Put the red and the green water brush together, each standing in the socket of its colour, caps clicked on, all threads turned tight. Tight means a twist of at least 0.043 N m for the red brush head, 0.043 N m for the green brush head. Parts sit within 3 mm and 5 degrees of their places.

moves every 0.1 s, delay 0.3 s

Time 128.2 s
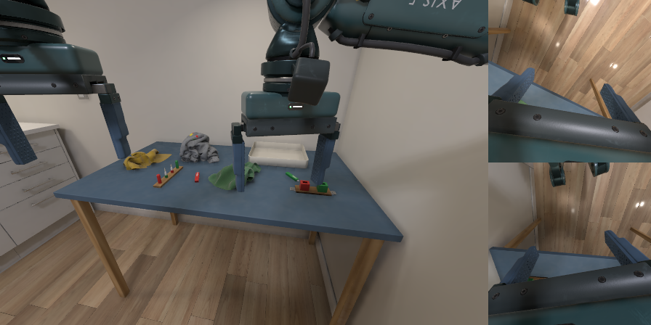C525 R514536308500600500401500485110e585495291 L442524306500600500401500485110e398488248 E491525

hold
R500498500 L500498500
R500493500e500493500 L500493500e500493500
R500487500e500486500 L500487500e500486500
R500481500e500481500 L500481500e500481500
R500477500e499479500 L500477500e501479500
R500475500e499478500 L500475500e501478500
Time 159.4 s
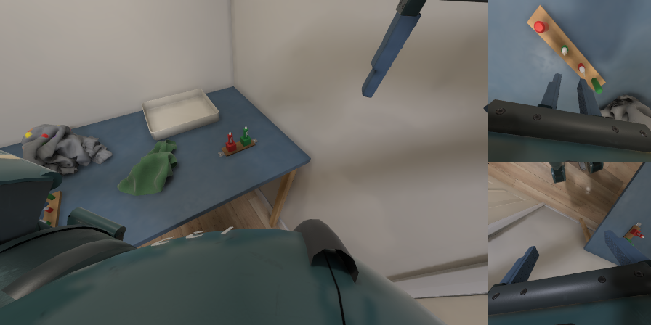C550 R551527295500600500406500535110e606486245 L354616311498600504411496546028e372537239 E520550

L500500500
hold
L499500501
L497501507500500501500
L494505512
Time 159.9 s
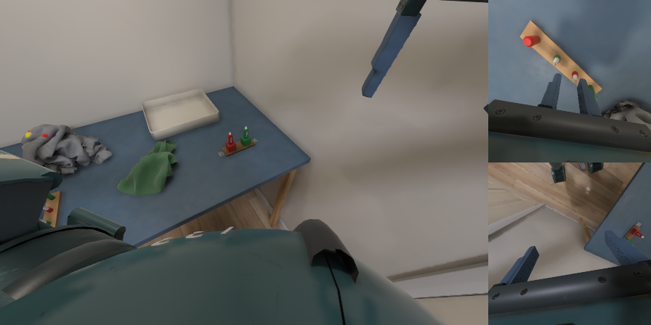C550 R551527295500600500406500535110e606486245 L349617309501600500414501551028e371537242 E520550

L495519510
L498531504
L499529500501500501500
L500519499e500506503
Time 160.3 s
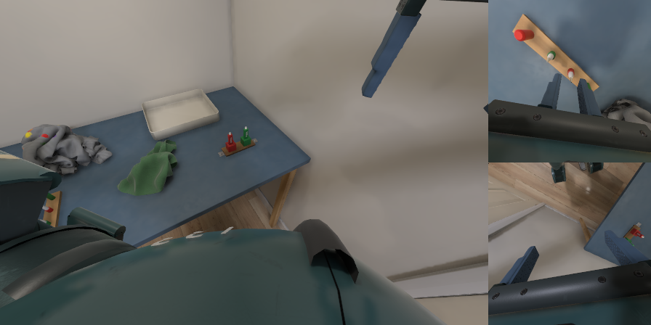C550 R551527295500600500406500535110e606486245 L347619312500600500414500551028e371538245 E520550

L500509500e500507501
L500503500e500504500
Le500499500
L500500500500500500478
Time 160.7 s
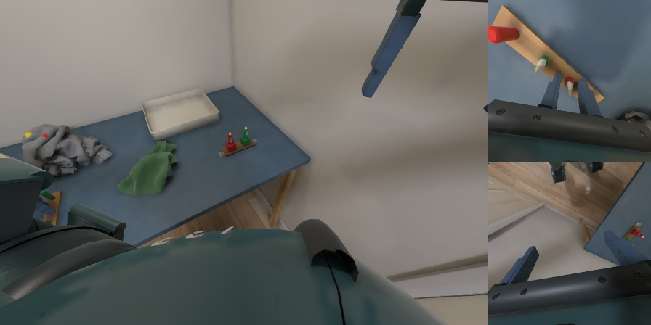C550 R551527295500600500406500535110e606486245 L347630312499600500414499551028e370540249 E520550

hold
hold
L500499500
hold
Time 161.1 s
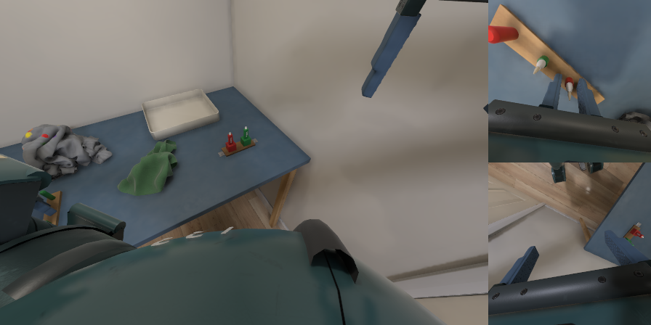C550 R551527295500600500406500535110e606486245 L347631312499600500414499551022e370541249 E520550

hold
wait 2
L500493500
L502485501500498500500
L512476506500491500500
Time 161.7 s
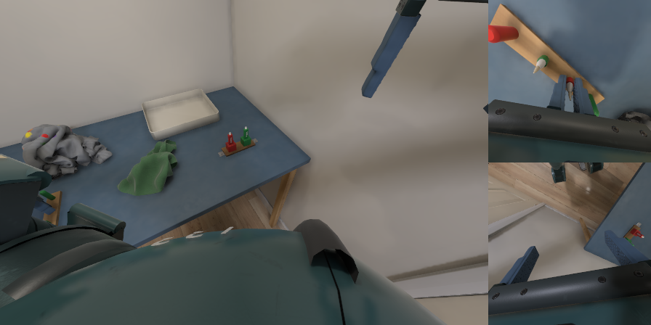C550 R551527295500600500406500535110e606486245 L347630312499600500414499551013e370541249 E520550

L523470511500484500500
L535471517500480500500e499495500
L544477522500477499500e499499507
L548483525500476499500e498501514
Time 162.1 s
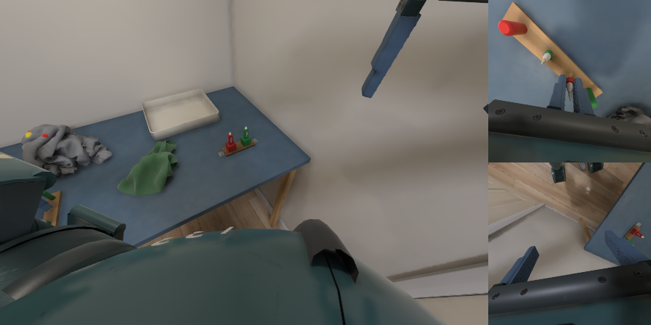C550 R551527295500600500406500535110e606486245 L349624314499600501411499546013e371539247 E520550

L549486525500477499500
L550489525501477500500
L550491525501476500500
L551492526500476499500
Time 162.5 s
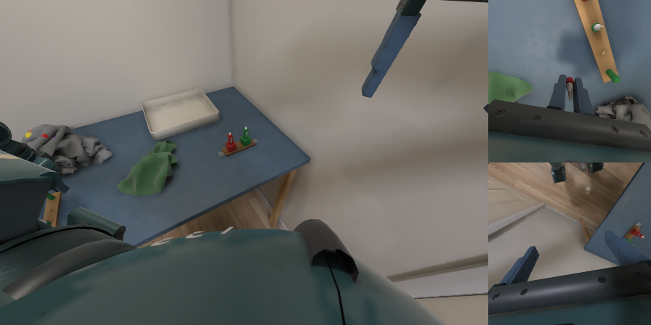C550 R551527295500600500406500535110e606486245 L367613322499600500401499514013e370537250 E520550

L551493526500477499500
L551494525500477500500
L550494525500477500500
L550495525501477500500
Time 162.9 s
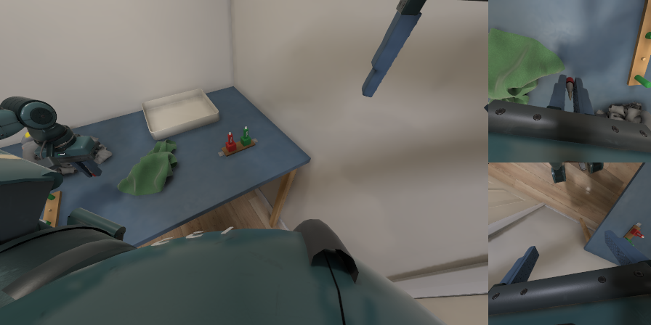C550 R551527295500600500406500535110e606486245 L389608333499600500402499480013e370537262 E520550

L551496525501477500500
L551497525501477499500
L551497526500477499500
L551497525500477500500e526499545
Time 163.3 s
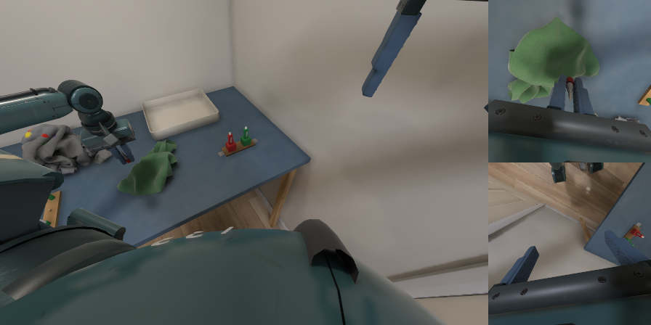C550 R551527295500600500406500535110e606486245 L412606343499600500415499448013e374538280 E520550

L551498525501477500500e529498543
L550499525501477500500e532499540
L550499525501477500500e536500538
L551499525501476500500e538499535
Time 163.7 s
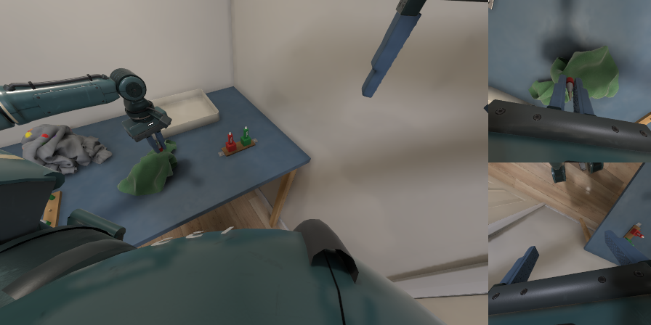C550 R551527295500600500406500535110e606486245 L431605353500600499434499425013e384539300 E520550

L551499525501476499500
L550500525500476499500
L550501525500476500500
L548502523501476500500
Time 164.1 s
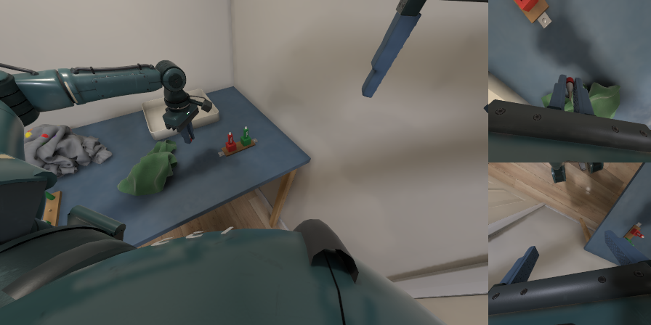C550 R551527295500600500406500535110e606486245 L457604365499600500468499405013e400538317 E520550

L542502520501477500500
L529503515501482500500
L517502509501488500500
L507501504501493500500
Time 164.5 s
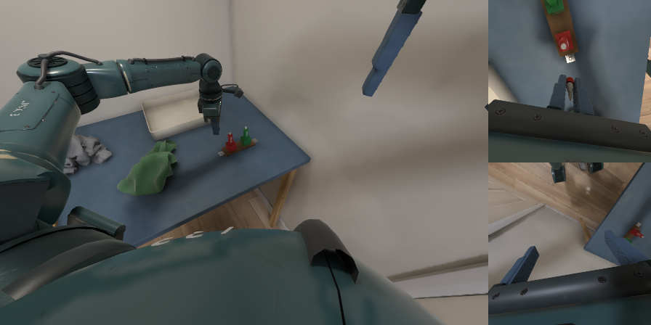C550 R551527295500600500406500535110e606486245 L479604375500600499505499400013e421539329 E520550

hold
hold
L500504500
L501507499
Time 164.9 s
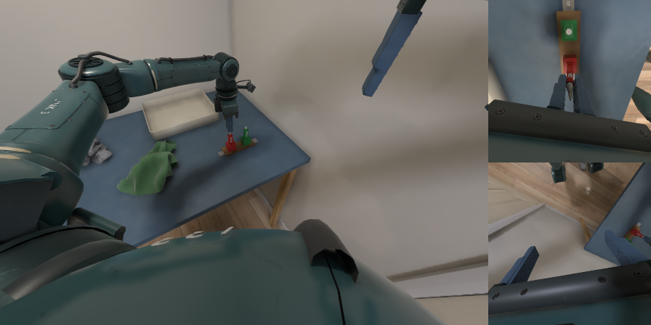C550 R551527295500600500406500535110e606486245 L488605380500600500525500403013e431541332 E520550

L500508499
L500507499
L500507500
L500506500e501499500
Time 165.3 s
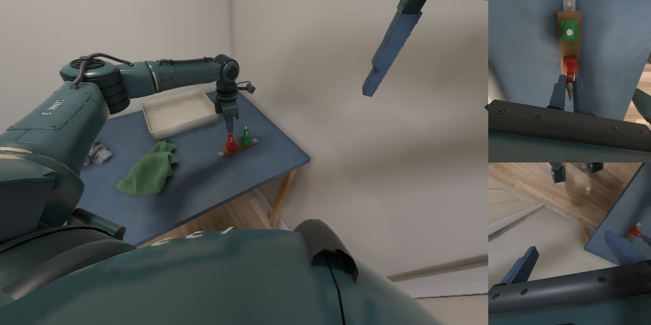C550 R551527295500600500406500535110e606486245 L488607380500600500525500403013e431541332 E520550

L500503500
hold
hold
hold
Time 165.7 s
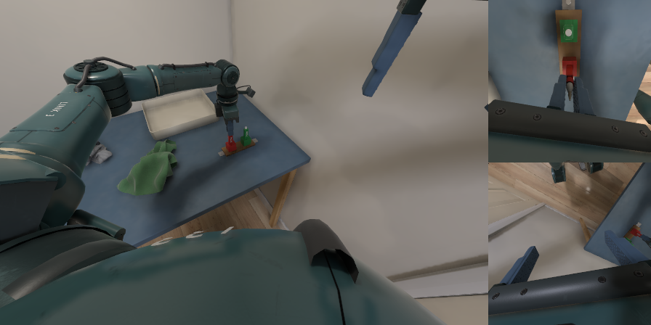C550 R551527295500600500406500535110e606486245 L488610379500600500525500403013e431543332 E520550

L500502500500523500500
L500502500500547500500
L500502500500555500500
L500502500499555500500e499499499
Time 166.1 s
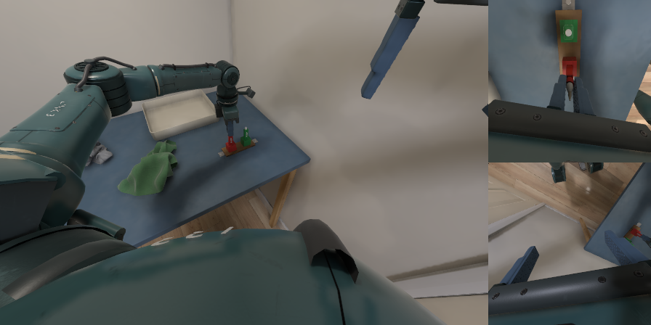C550 R551528295500600500406500535110e606486246 L488610379500600500521500402013e431542332 E520550

L500502500499556500500
L500501500499556500500
L500501500500556499500e500500501
L500501500500556499500
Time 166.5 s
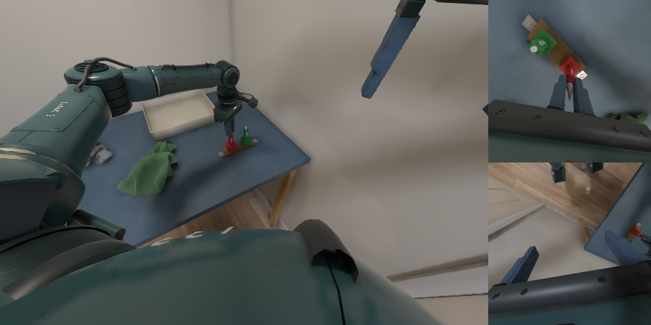C550 R551528295500600500406500535110e606486246 L488610379500600500452500412013e431543332 E520550

L500501500500556500500
L500501500500556500500
L500501500499555500500e502498501
L500501500499555500500
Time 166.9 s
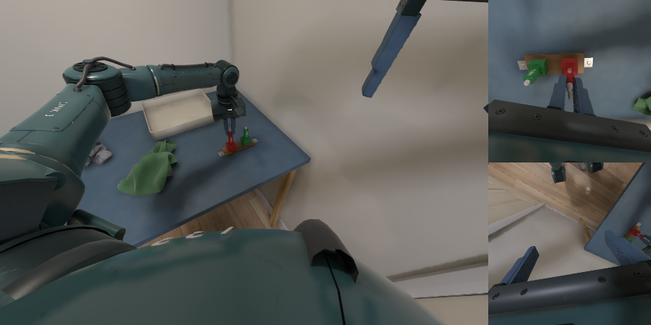C550 R551527295500600500406500535110e606486246 L488610379500600500401500487013e431543332 E520550

L500501500500556500500
L500501500500555500500
L500501500499555500500e501499500
L500501500499555500500
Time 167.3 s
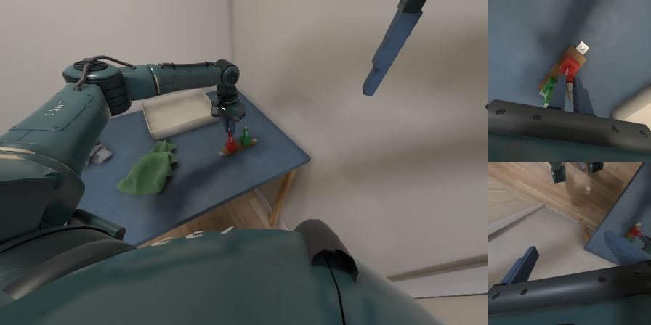C550 R551527295500600500406500535110e606486245 L488609379500600500424500565013e431542332 E520550

L500501500500555500500
L500501500500555500500e500499500
L500500500499556500500
L500500500499555500500
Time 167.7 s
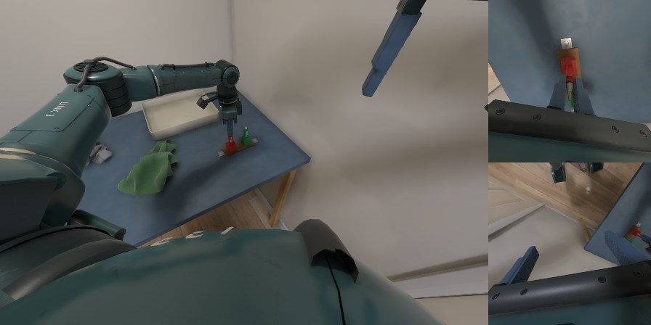C550 R551527295500600500406500535110e606486245 L488610379500600500497500600013e431543332 E520550

L500500500500555500500
L500500500500555500500e498499499
L500500500499555500500
L500500500499555500500
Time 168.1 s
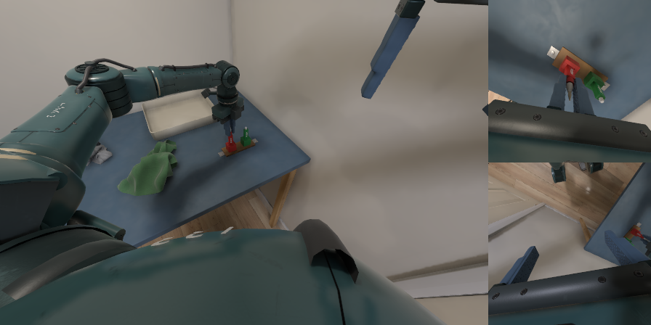C550 R551528295500600500406500535110e606486245 L488610379500600500565500576013e431543332 E520550

L500500500499555500500e499498499
L500500500500552500500
L500500500500532500500
L500500500500511500500
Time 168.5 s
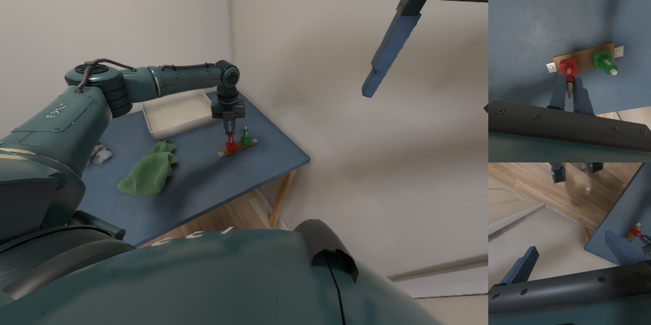C550 R551527295500600500406500535110e606486245 L488610379500600500600500503013e431543332 E520550

hold
hold
L500500500500500500510
L500500500500500500508
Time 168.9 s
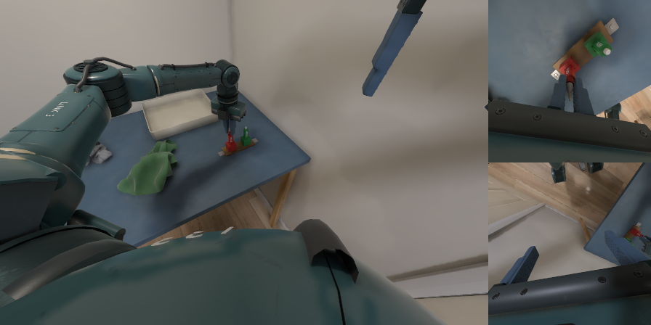C550 R551527295500600500406500535110e606486245 L488609379500600500589500455013e431543332 E520550

hold
hold
L500500500500496500500
L500500500500475500500
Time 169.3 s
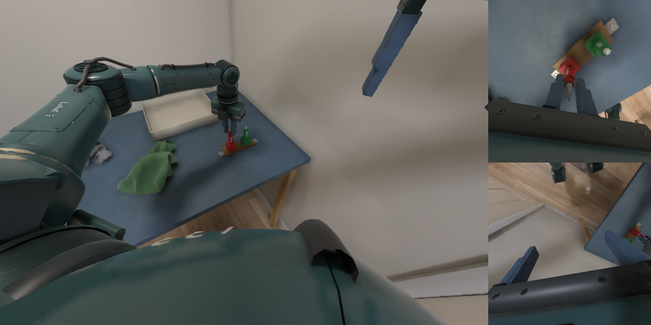C550 R551527295500600500406500535110e606486245 L488609379500600500589500455021e431543332 E520550

L500500500500453500500e499498499
L500500500500444500500
L500500500500442500500
L500500500500441500500e501499501
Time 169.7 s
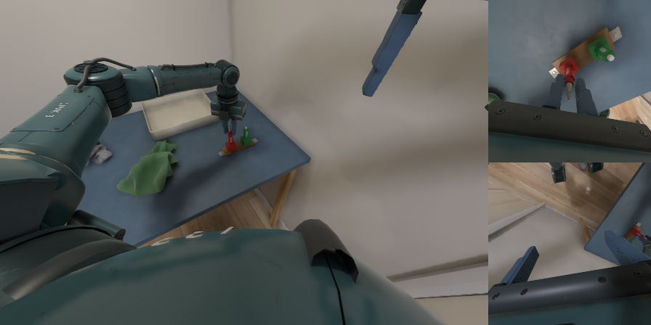C550 R551527295500600500406500535110e606486245 L488610379500600500598500479021e431543332 E520550

L500500500501441500500
L500500500501441500500
L499500500500441500500
L499500500500441500500e502498501
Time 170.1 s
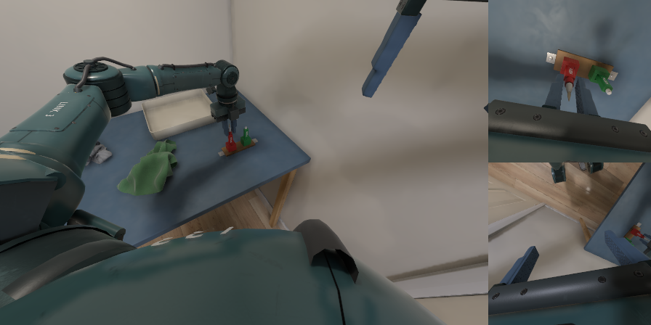C550 R551527295500600500406500535110e606486245 L488609379500600500578500562021e431542332 E520550

L500500500500441500500
L501500500500442500500
L500501500500442500500e501500501
L500500500500441500500
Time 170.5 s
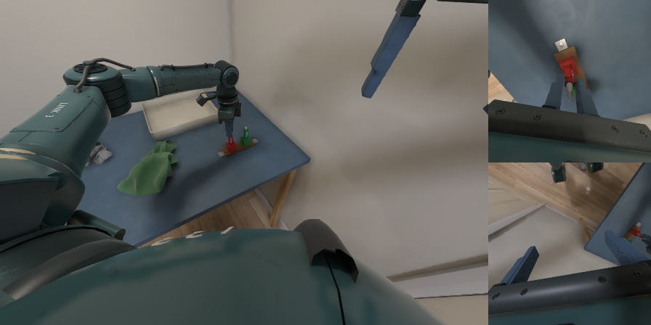C550 R551528295500600500406500535110e606487245 L488610379500600500500500600021e431544332 E520550

L500499500500441500500
L500499500500442500500e502498501
L500500500500441500500
L500500500500441500500
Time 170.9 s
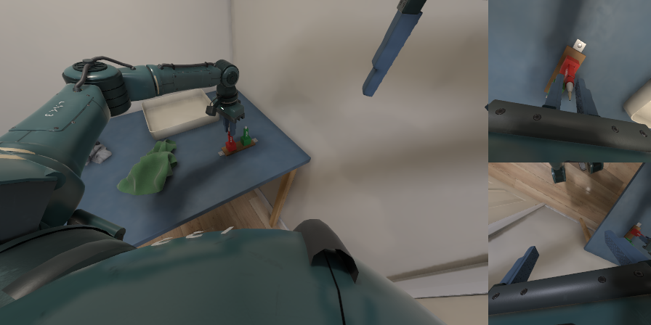C550 R551527295500600500406500535110e606486245 L488609379500600500430500571021e431542332 E520550

L500501499500442500500e499501500
L500500500501442500500
L500499500500441500500e501498501
L500500500500441500500
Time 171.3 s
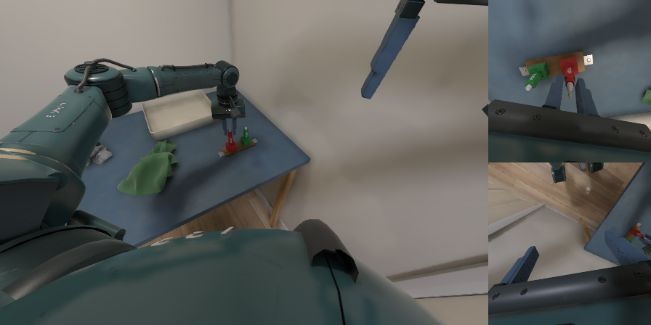C550 R551528295500600500406500535110e606486245 L488610379500600499402500480021e431543332 E520550

L500500500500441501500
L500501500500442500500e500500500
L500500500501446500486
L500500500501466500500
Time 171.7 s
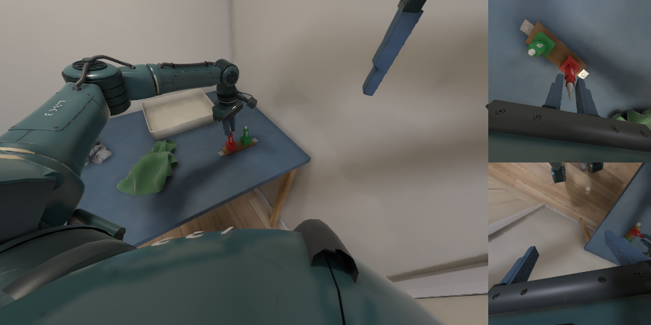C550 R551527295500600500406500535110e606486245 L488609379500600500454500411021e431542332 E520550

L500500500500487500500
hold
L500500500500504500500
L500500500500525500500
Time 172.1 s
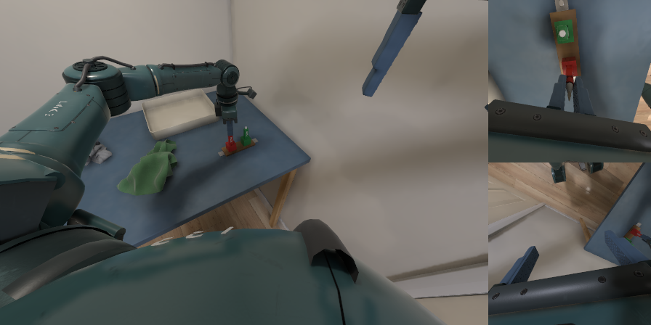C550 R551527295500600500406500535110e606486245 L488609379500600500515500401013e431542332 E520550

L500500500500547500500e500497500
L500500500499557500500
L500501500499559500500
L500501500500559500500
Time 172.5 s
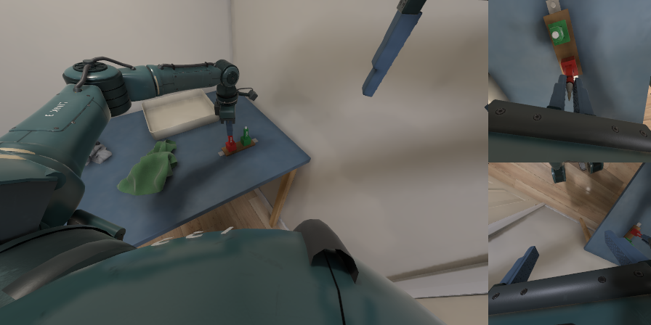C550 R551527295500600500406500535110e606486245 L488609379500600500491500400013e431543332 E520550

L500500500500559500500e500500500
L500501500500559500500
L500501500500559500500
L500501500499558500500e502498501
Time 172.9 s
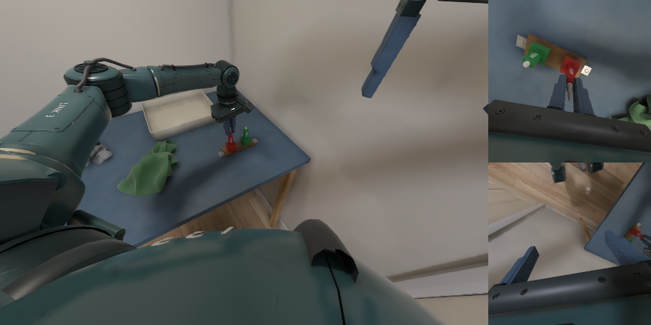C550 R551527295500600500406500535110e606486245 L488610379500600500423500436013e431543332 E520550

L500501500499559500500
L500500500500559500500
L499501500500559500500
L500501500500559500500e500500500
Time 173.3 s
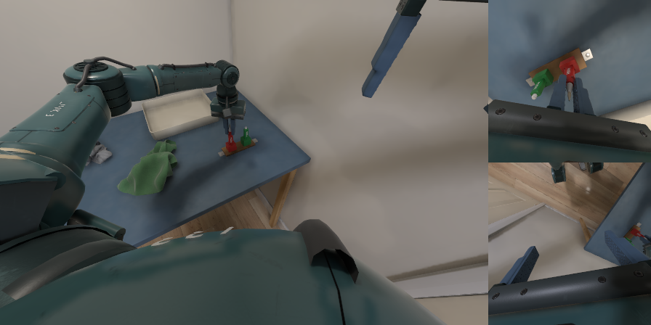C550 R551527295500600500406500535110e606486245 L488610379500600500402501518013e431542332 E520550

L500501500500559500500
L500501500500559500500
L500501501500559500500e502498501
L500501501500559500500
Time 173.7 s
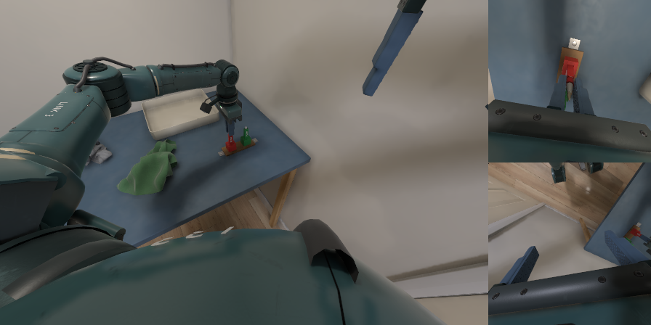C550 R551527295500600500406500535110e606486245 L488609379500600500463500593013e431543332 E520550

L500500500500559500500
L500501500500559500500
L500501500500559500500e501499501
L500501500500559500500
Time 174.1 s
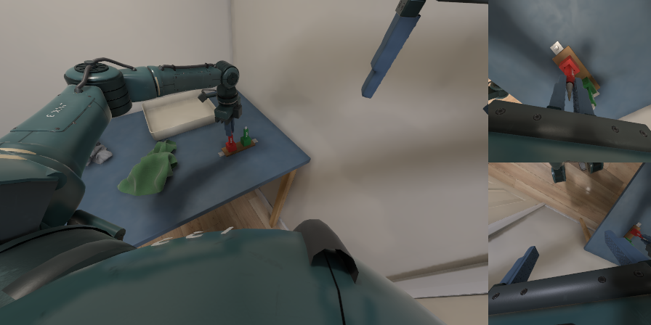C550 R551528295500600500406500535110e606486246 L488610379500600500549500587013e431543332 E520550

L500500500499558500500
L500501500499558500500
L500501500500555500500e500499500
L500500500500535500500
